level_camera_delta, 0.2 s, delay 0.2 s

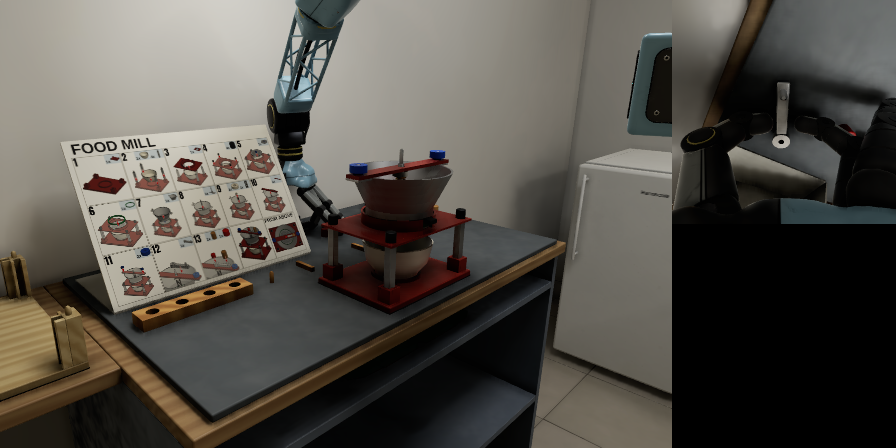R -102 377 1189, 3 100 0, 96 -3 -28, 25, tips 0 -26 158, 30 123 159, 0 23 160, -30 125 157. Base. Camera 393, 0 29 96, 100 0 0

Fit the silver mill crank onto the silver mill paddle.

R500500500500500500491t500505500i500502498m500496500r500500500 B500500500
